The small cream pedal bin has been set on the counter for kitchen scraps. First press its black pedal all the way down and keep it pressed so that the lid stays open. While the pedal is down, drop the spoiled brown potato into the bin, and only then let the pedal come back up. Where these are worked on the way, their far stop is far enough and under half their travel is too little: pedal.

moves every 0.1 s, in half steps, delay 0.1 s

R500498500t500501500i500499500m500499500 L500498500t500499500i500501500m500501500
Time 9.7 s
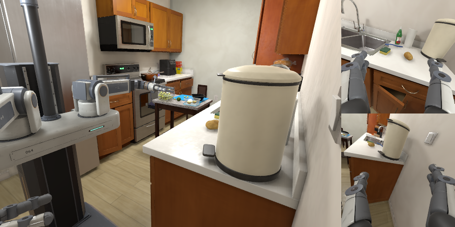C517 R447561310583507555553462424126t500425646i512574647m488574647e387554300 L497558571591509461463482409126t500575645i512426647m488426647e431551573

R502498504500500502500t500509500i500491500m500491500 L502498498502500502500t500491500i500509500m500509500
R507498512498502508500t500512500i500488500m500488500 L504500494504500506500t500488500i500512500m500512500
R519500531493504518500t500511499i500489499m500489499 L513502485507500516500t500489500i500511500m500511500
R532502549489506528500t500508499i500490499m500490499 L523506475511500527500t500496501i500501500m500501500
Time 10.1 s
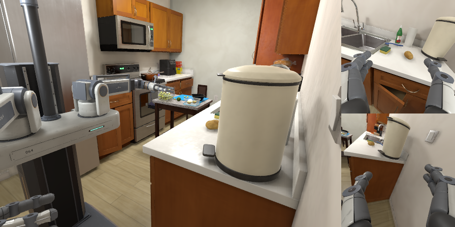C517 R448561311584511554554463424111t500435646i512563647m488563647e388553301 L497559570591512461463483409112t500565646i512436647m488436647e432550572

R543504564489508534500t500506500i500489500m500489500 L529508469515498533500t500487502i500510502m500510502
R549504572488510538500t500506500i500488500m500488500 L532510463515498533500t500501500i500503500m500503500
R553504578488510538500t500506500i500488500m500488500 L536510460515498533500t500501498
R556504587490512536500t500507500i500488500m500488500 L540510458515498531500t500501499i500500499m500500499
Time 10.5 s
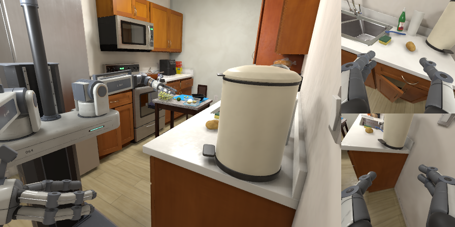C517 R456562323582532548557469424092t500442646i512552647m488552647e395543316 L503561565587533463467483407097t500557647i512443648m488443648e438542566

R560506591493514534500t500508500i500488500m500488500 L542510454515496529500t500483501i500512501m500512501
R562506595493516530500t500509500i500488500m500488500 L542512452513496525500t500499500i500499500m500499500
R562506595495516524500t500509500i500489500m500489500 L542514452511496521500t500504499
R562506597497516520500t500509500i500495500m500495500 L544514452509496516500
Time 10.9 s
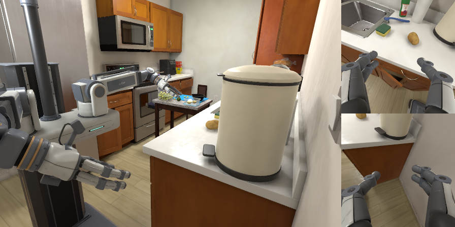C517 R470564343575555537555479419065t500453646i512536647m488536647e406534337 L512565555578555470473487405091t500554647i512446648m488446648e448535555

R562508595501516516500t500509500i500496500m500496500 L542514450507496512500i500497499m500497499
R562508597503516514500t500511500 L542514450506496508500
R560510597504516510500t500508499i500492499m500492499 L540514450506496506500
R560508597504518508500t500503500i500499500m500499500 L540514450506496504500
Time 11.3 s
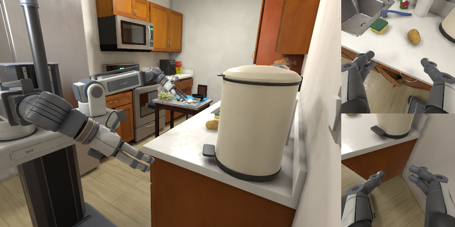C517 R482566363572563529548485413049t500465646i512531647m488531647e417531358 L521568545574563476477489403101t500560646i512441647m488441647e457533545

R560508595506518506500t500507499i500496499m500496499 L540514450504496502500
R560508595506518504500t500501500i500503500m500503500 L540514450504496502500
R558510597506518502500 L540514450504496500500
R558510597506518500500 L540514450504494498500
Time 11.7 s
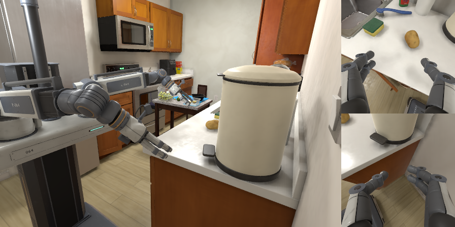C517 R495569383573565522537490408042t500469645i512528646m488528646e427532378 L530572535573565480480492402102t500560646i512441647m488441647e464535535

R558508597506518500500 L538514448504494498500
R558508597506518500500 L536514448504494498500
R558510597506518502500 L536514448504494498500
R558510595506518500500 L536514448504494498500
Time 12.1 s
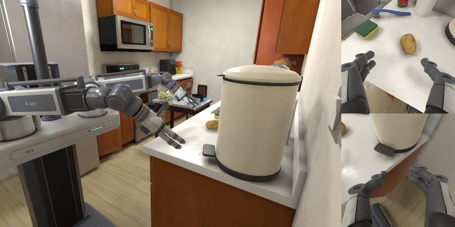C517 R507571403575565515525494403045t500468645i512530646m488530646e436534397 L538575524574565485484495401102t500560646i512441647m488441647e470537525

R554508590506516500500 L534512449504494498500
R548506584506516498500 L530512453504494498500
R539504570504514498500 L524510461504496498500
R530504553504510500500 L517506469504496498500
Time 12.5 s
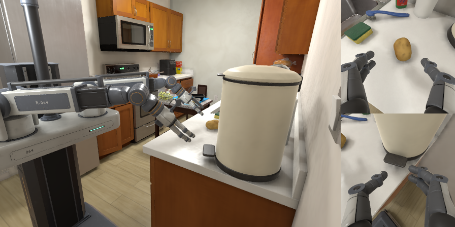C517 R518573421576564509514498401045t500468645i512530646m488530646e445535414 L546579515575565490489498401102t500560646i512441647m488441647e475540515

R520502537502506500500 L511502478
R513500525502504500500 L507502486
R505498514 L504500492
R502498506502502500500
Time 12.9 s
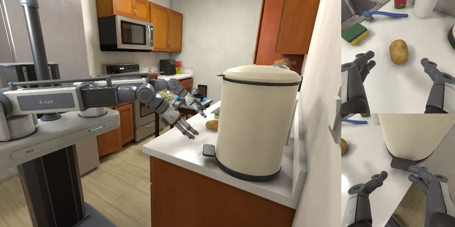C517 R522574429576565507509500400045t500468645i512530646m488530646e450536423 L548580511576565492490500400102t500560646i512441647m488441647e478541510

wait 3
L498498498
hold
R496494498
hold
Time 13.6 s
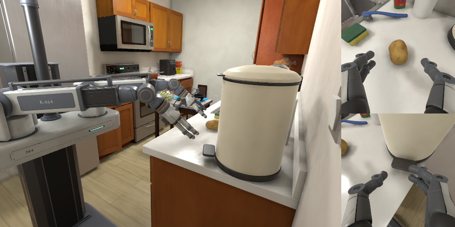C517 R523574429576565507509500400045t500468645i512530646m488530646e451536424 L549580511576565492490500400102t500560646i512441647m488441647e478541510

hold
hold
R512502501 L502500500t500493500i500505500m500505500
R528506503t500508498i500495499m500495499 L508506498
R552518506t500503500i500498500m500498500 L518516497i500505500m500505500
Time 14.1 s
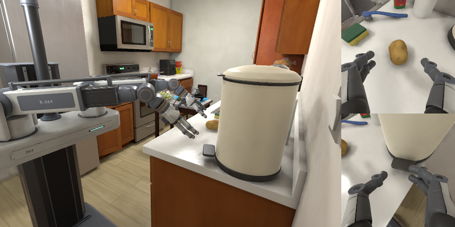C517 R523574429576565507509500400045t500468645i512530646m488530646e451536424 L549580511576565492490500400099t500558646i512442647m488442647e478542510

R566528509t500510498i500492499m500492499 L524522495t500499500i500504500m500504500
R562538509t500499501i500501501m500501501 L528526495
R546544506t500497501i500501501m500501501 L528528495t500501500i500502500m500502500
R524540503 L526528495t500490500i500510500m500510500
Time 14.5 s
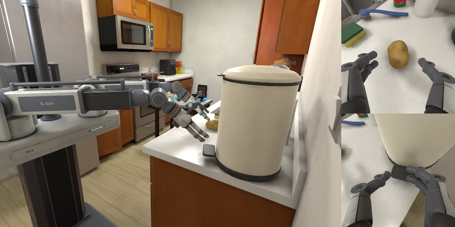C517 R535579431576565507509500400033t500475644i512525646m488525646e463541425 L554585510576565492490500400089t500554646i512448647m488448647e483545509

R508532500 L526530495t500498500i500503500m500503500
R498526498 L524530495t500501500i500498500m500498500
R498524498 L522528497
R498524500 L518522497
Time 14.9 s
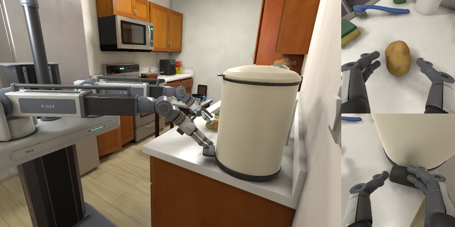C517 R539587432576565507509500400039t500471645i512528647m488528647e467547425 L559591509576565492490500400080t500549646i512453647m488453647e489551509

R498534500 L514518497
R496540500m500502501 L510514498
R496544500m500502502 L506508498
R496538500m500503502 L504502498
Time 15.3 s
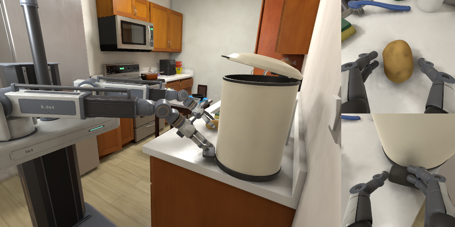C517 R539589431577563506509499400039t500471645i512528647m488526645e467550426 L563596509576565492490500400087t500553646i512449647m488449647e492554509

R496530500
R498522500m500503502
Rm500503502
Rm500503502
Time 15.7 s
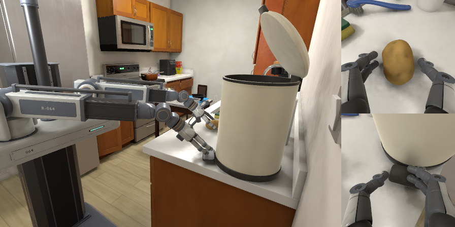C517 R539593431577564506509499400039t500471645i512528647m488527646e467553426 L563597509576565492490500400087t500553646i512448647m488448647e493555509

Rm500503502 L500498500
Rm500503502
hold
L498496498
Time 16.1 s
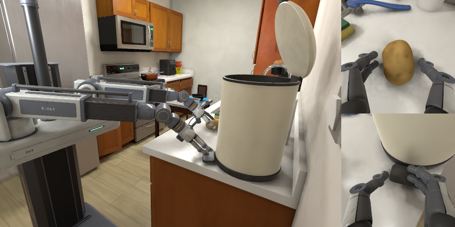C517 R539594432576564507509500400039t500471645i512528647m488528647e467553426 L564597509576565492490500400087t500553646i512448647m488448647e493555509

R498504498
L498496498
L498496500
R498504498500500500500m500504501
hold
Lt500494500i500505500m500505500
hold
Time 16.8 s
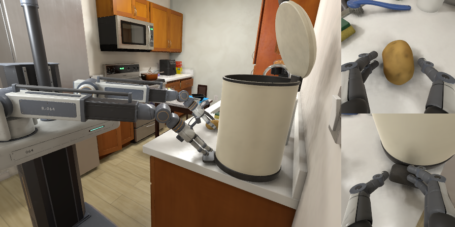C517 R539594431577564506509499400039t500471645i512528647m488527647e467553426 L563596509576565492490500400087t500553646i512448647m488448647e493555509

Rm500504500 Li500505500m500505500
Li500505500m500505500
Li500505500m500505500
Rm500504501 Lt500499500i500505500m500505500
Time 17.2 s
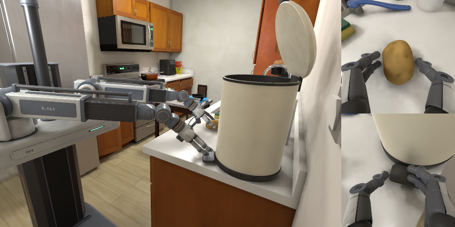C517 R539594431577564506509499400040t500471645i512528647m488528646e467553426 L563596509576565492490500400075t500547646i512455647m488455647e493555509

Lt500498500i500505500m500505500
Lt500497500i500505500m500505500
Lt500496500i500505500m500505500
Lt500496500i500505500m500505500
Rm500503501 Lt500495500i500499500m500505500
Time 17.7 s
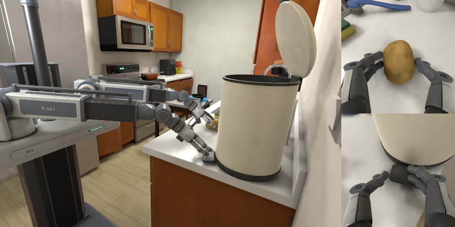C517 R539594431577564506509499400040t500471645i512528647m488529646e467553426 L563596509576565492490500400067t500545646i512460647m488461647e493555509

Lt500501500i500499500m500505500
Lt500501500m500501500
Lt500494499i500505499m500504499
Lt500486498i500510499m500508499
Lt500482497i500513498m500511498
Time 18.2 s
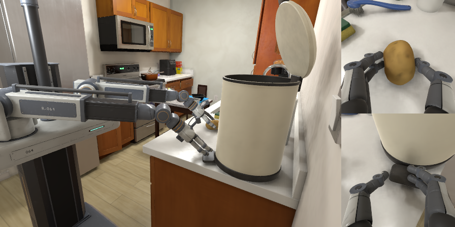C517 R539594431577564506509499400040t500471645i512528647m488528646e467553426 L563596509576565492490500400063t500543646i512461647m488465647e493555509

R498504498 L498492498m500512498
R498506498 L498482496t500483498i500514499m500514498
R498508498m500502501 L500460490500502498500
L501436482
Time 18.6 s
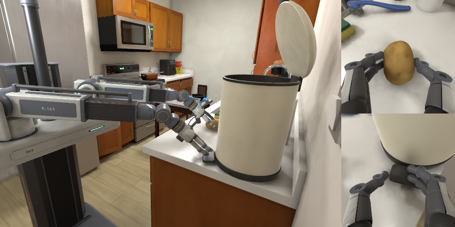C517 R539594431577564506509499400040t500471645i512528647m488528646e466553426 L563595509576565492490500400060t500541645i512463646m488465647e493554509

L499412474502504500500i500512498
L499398470502506500500
L501390466500506500500
L502390462500506498500
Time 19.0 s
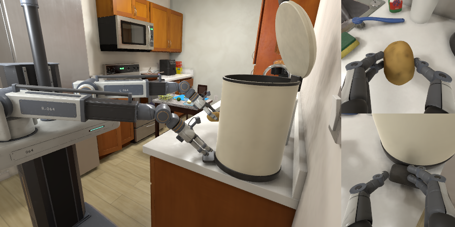C517 R539594431577564506509499400040t500471645i512528647m488528646e466553426 L563580504576565491487501401059t500541645i512463647m488465647e493541506

L502390458500506498500
Rm500502502 L502390458500506498500
L502392456502506500500
R498510500 L500394454502506500500
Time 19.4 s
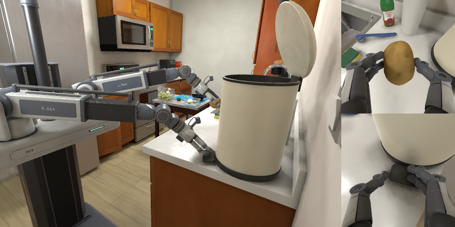C517 R539594431577564506509499400040t500471645i512528647m488528646e466553426 L564558496576564488483501401059t500541645i512463647m488465647e494524501

R498510500 L500394452500508498500
L502396450500508498500
Rm500503501 L502398448
L502398444502506500500
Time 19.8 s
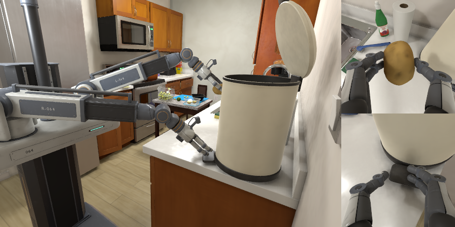C517 R538594431577564506509498400040t500471645i512528647m488528647e466553426 L564537487575564485478502402059t500541645i512463647m488465647e495507495

L503400440502506498500
L505402438502506498500
Rm500502501 L505408432502506498500
L507412426502508500500
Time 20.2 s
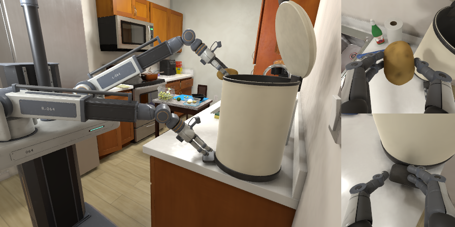C517 R539594432577564506509498400040t500471645i512528647m488528647e466554426 L565517475575564483475504403059t500541645i512463647m488465647e498490486

L508420418502508500500
L510430410502506500500
L510448402502506500500
L513468394502506502500
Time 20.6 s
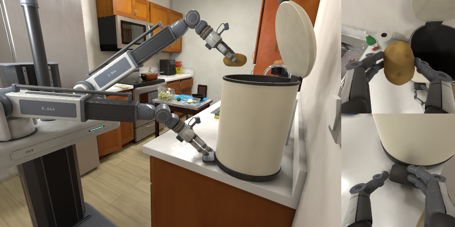C517 R539594431577564506509498400040t500471645i512528647m488528647e466554426 L567501459574565481470505405059t500541645i512463647m488465647e502475474

L517488391502506502500
L519510391502506502500
L518534399502506504500
L518554409500506506500
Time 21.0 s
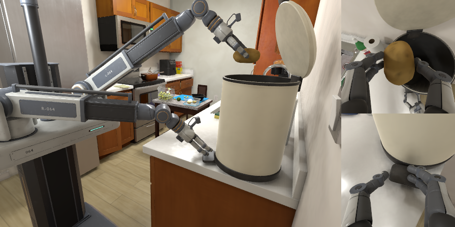C517 R539594431577564506509498400040t500471645i512528647m488528646e466554426 L570498437572566479467506406059t500541645i512463647m488465647e507471456

L517566425498504506500
L517572443496504506500
L516566461496502506500
L511554474496502506500
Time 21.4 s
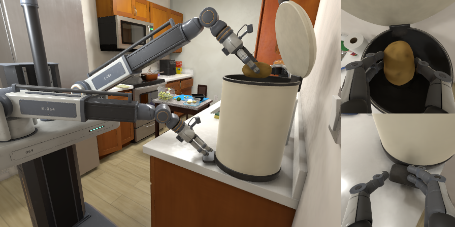C517 R539594431577564506509499400040t500471645i512528647m488528646e466554426 L575511421568569476464504407059t500541645i512463647m488465647e513481444

L507540484496502504500
L502526494
L502514498
hold
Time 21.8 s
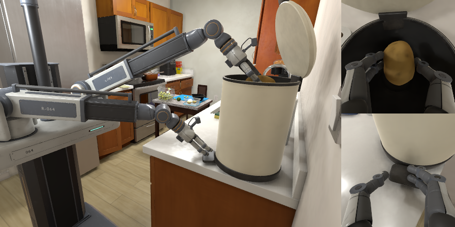C517 R539594431577564506509498400040t500471645i512528647m488528646e466554426 L577521417566571474462501407059t500541645i512463647m488465647e515488442

L500500500
L498498500
Rm500502502
hold
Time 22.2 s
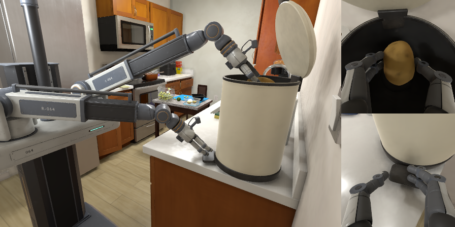C517 R539594431577564506509499400040t500471645i512528647m488528646e466554426 L577522417566570474462500407059t500541645i512463647m488465647e516489441

hold
L498494500t500492499i500506499m500507499
L498492500t500499500i500501500m500501500
L498490500t500502500i500499500m500499500
L500490500t500502500i500497500m500497500
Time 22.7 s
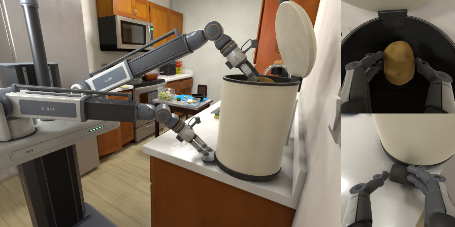C517 R538594431577564506509498400039t500471645i512528647m488528647e466553426 L577522417566570474462500407061t500542645i512463647m488464647e516489441

L500490500500500502500t500504500i500495500m500495500
Rm500502501 L498490500t500512500i500487500m500485500
L494480500500500498500t500519500i500480500m500478500
L488468501500500496500t500525500i500476500m500475500
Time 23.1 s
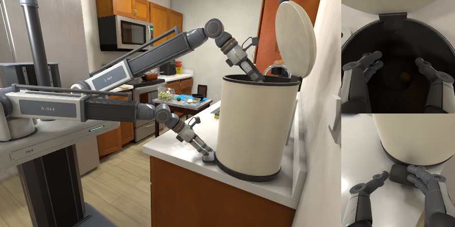C517 R538594431577564506509498400040t500471645i512528647m488528647e466553426 L577520417565571474462500407072t500547646i512457647m488459647e516487441

Rm500503501 L472444505500500492500t500515500i500481499m500481499
L451426512501500488500t500509499
Rm500503501 L431432523501500488500
L417450530500500490500
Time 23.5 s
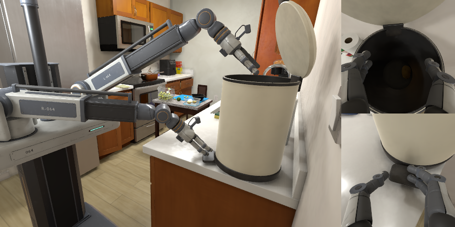C517 R538594431577564506509498400040t500471645i512528647m488528647e466553426 L570508419570566474462503407119t500569646i512433647m488433647e509480442

L408470538t500499500
L406482540498500500500t500499500
L412492540496500502500
Rm500502501 L422498537496500502500
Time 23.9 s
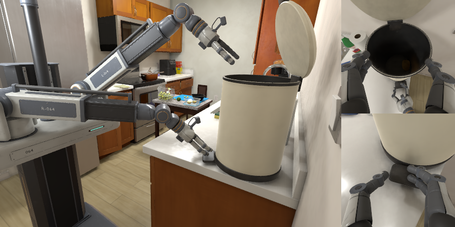C517 R538594431577564506509499400040t500471645i512528647m488528647e466554426 L551503426572564473463503407120t500569645i512432646m488432647e491477450

L439500529496500502500
L455500522
L469500515498500502500
L480500509
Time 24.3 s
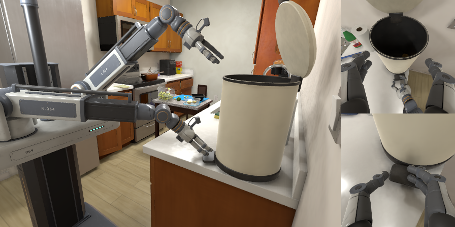C517 R539594431577564506509499400040t500471645i512528647m488528647e466554426 L539503432572564471462501407120t500569645i512432646m488432647e478479456

L490498504
L494498502
L498498500
hold
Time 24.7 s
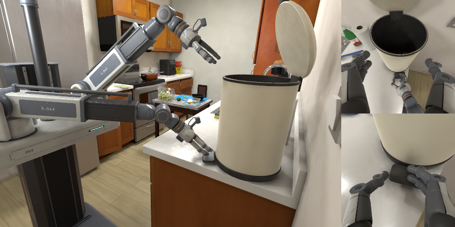C517 R539594431577564506509499400040t500471645i512528647m488528647e466554426 L537503433571564471462500407120t500569645i512432646m488432647e476479458

hold
hold
hold
hold
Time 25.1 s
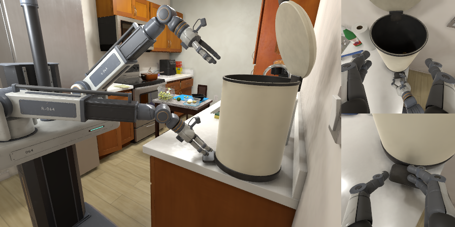C517 R539594431577564506509499400040t500471645i512528647m488528647e466554426 L537503433571564471462500407120t500569645i512432646m488432647e476479458

hold
hold
R498502498t500497500i500503500m500505501
R498496498t500489500i500512500m500515500
R500486498t500481500i500519500m500526499
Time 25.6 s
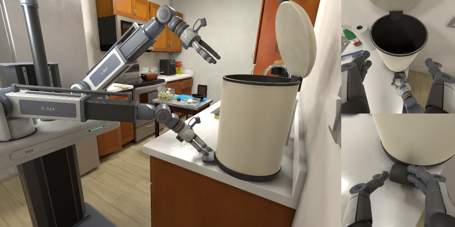C517 R538594431577564506509499400041t500470645i512528647m488528647e466553426 L537503433571564471462500407120t500569645i512432646m488432647e476479458

R500476498t500478500i500522500m500534498
R498472500m500528497
R496472500m500519497
R498470500m500509498
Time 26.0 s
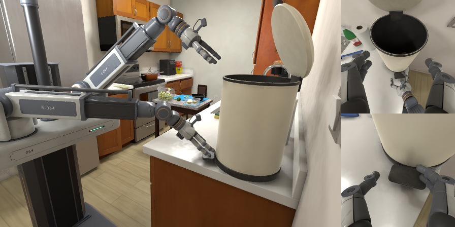C517 R539591431576564507509500400090t500448646i512550647m488560646e467550426 L538503433571564471462500407120t500569645i512432646m488432647e476479458

R498470500m500499500
R494464500i500501500m500490502
R486456499m500487502
R464448496m500489502
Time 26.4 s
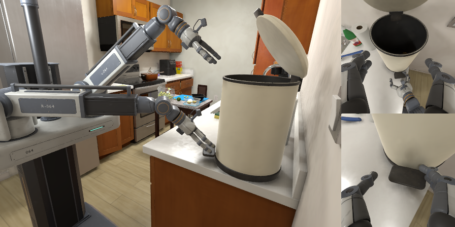C517 R538585431576564507509500400096t500446645i512553647m488565645e466545426 L538503433571564471462500407120t500569645i512432646m488432647e476479458

R444450494
R436458491
R442472491
R456484494
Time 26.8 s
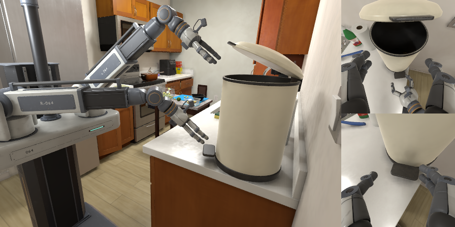C517 R529576430576564507509500400091t500445645i512553647m488554647e457538424 L538503433571564471462500407120t500569645i512432646m488432647e476479458

R470490497
R484494499
R492496500
hold
